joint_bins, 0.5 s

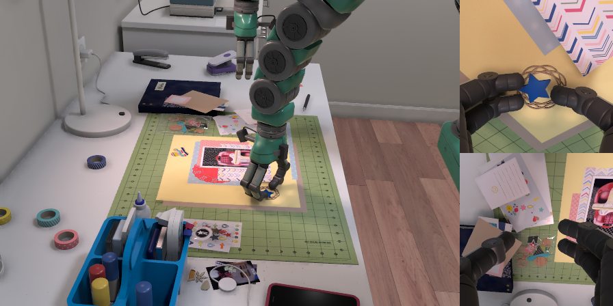R joints 3 12 8 19 -16 22 -106, 639 -349 925, 1 -4 -100, -18 98 -4, 45, tips 0 -31 146, 12 30 146, -12 31 147. L joints -26 15 -2 25 4 13 80, 548 -47 755, 0 0 -100, -57 -82 0, 24, tips 0 22 129, 12 -19 131, -12 -19 131. Camera 529 900 1377, 9 -87 -49, -99 -13 4

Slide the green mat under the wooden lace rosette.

128 128 128 128 128 128 128 92 128 128 128 128 128 128 128 128 128 128 126 128 128 128 130 128 66 128 132 129 128 124 128 128 124 128
